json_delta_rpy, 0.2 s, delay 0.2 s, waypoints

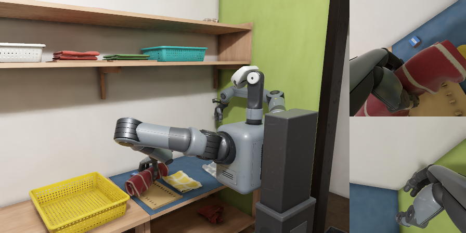R 701 -419 274, 0 0 -100, 91 -42 0, 45, tips 17 16 124, 26 78 124, 6 78 125, -15 78 121. L 514 241 86, 0 0 -100, -97 -25 0, 31, tips 16 -17 123, 25 -65 125, 6 -64 125, -15 -70 121. Base. Camera -601 804 663, 82 -53 -20, -55 -84 -2

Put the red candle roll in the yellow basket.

{"right": {"position": {"x": -0.3, "y": 0.1, "z": 0.3}, "grip": 0.48, "thumb": {"thumb_x": 0.0, "thumb_y": -0.2, "thumb_z": -0.9}, "index": {"index_x": 0.5, "index_y": 0.9, "index_z": 0.2}, "middle": {"middle_x": 0.0, "middle_y": 0.2, "middle_z": -0.1}, "ring": {"ring_x": 0.3, "ring_y": 0.2, "ring_z": -0.5}}, "left": {"position": {"x": 10.3, "y": 6.1, "z": 27.5}, "rotation": {"roll": 0.1, "pitch": 0.1, "yaw": -0.1}, "grip": 0.16, "thumb": {"thumb_x": 1.3, "thumb_y": -19.1, "thumb_z": -3.7}, "index": {"index_x": -0.9, "index_y": 12.4, "index_z": -4.2}, "middle": {"middle_x": 0.0, "middle_y": 7.7, "middle_z": -3.0}, "ring": {"ring_x": 0.0, "ring_y": 2.6, "ring_z": -0.7}}, "base": {"forward": -0.1, "left": 0.0, "turn_left": 0.1}}
